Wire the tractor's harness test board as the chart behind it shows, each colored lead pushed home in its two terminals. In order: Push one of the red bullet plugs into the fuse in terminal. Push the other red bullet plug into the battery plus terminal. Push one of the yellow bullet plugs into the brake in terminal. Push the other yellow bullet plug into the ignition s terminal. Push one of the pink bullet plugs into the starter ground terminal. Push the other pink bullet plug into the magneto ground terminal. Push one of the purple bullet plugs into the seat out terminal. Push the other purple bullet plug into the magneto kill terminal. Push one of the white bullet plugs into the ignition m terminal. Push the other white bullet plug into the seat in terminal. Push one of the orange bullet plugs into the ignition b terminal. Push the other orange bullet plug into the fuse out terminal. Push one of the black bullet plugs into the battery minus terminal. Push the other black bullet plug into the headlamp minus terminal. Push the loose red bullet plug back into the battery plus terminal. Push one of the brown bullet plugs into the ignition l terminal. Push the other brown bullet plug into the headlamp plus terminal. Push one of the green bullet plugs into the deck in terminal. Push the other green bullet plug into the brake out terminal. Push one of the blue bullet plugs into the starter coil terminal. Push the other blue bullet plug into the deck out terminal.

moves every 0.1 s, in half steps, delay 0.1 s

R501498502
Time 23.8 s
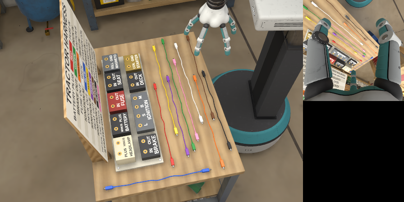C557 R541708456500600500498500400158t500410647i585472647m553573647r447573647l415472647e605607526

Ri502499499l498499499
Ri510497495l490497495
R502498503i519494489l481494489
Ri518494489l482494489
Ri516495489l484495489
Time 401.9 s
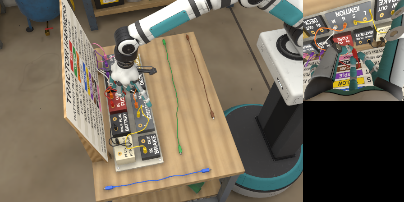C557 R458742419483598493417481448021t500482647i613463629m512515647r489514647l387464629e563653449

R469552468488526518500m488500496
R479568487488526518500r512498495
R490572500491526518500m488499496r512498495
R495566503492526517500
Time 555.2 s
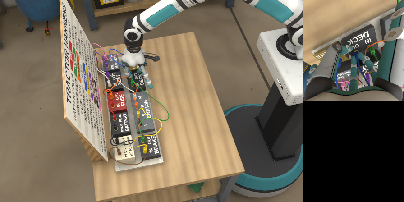C557 R465776472493600497407492464023t500482647i613463629m511517648r489517648l387464629e556659470

R503496501m476493487
R509500503t500496500m478496487r522497488
R514506507t500493500m480499487r520501488
R516506506t500490500m483503488r517504489
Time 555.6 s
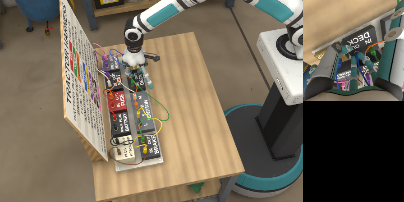C557 R466777472492600497407491464027t500479647i613463629m511519647r489519647l387464629e557658471

R515504504t500489500m486506489r513507490
R513502505t500489499m490507490r510508491
R512500507t500490500m491509492r509510493
R511498505m494506495r506507495
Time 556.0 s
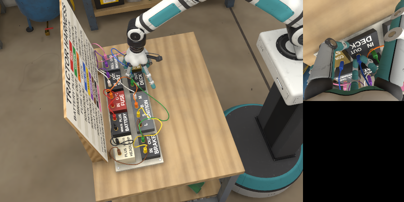C557 R469778473493600497407492464051t500466646i613463629m512531642r488531643l387464629e557657471

R509496503m495503497r504504497
R509496503m496500499r503501499
R509498503m497499500r502499500
R509498503m499498501r501498501
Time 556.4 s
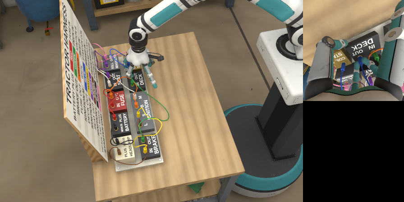C557 R470778474492600497407492464060t500462647i613463629m512536642r487536642l387464629e558656471

R511498505m500497502r500497502
R508500504m501496502r499496502
R506502501m502497502r498497502
Rm506497502r493497502
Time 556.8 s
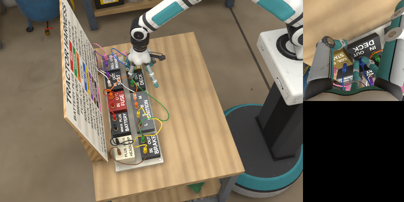C557 R471778474492600497407492464057t500462647i613463629m514533645r486533645l387464629e559655472

Rm508498502r492498502
R504494502
R505490504m504500501
R505478504
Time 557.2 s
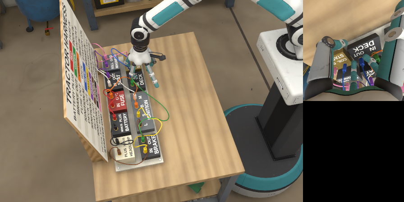C557 R472777475492600497407492464059t500462647i613463629m521530646r479531646l387464629e559655472

R504470502r499500500
R503476501
hold
hold
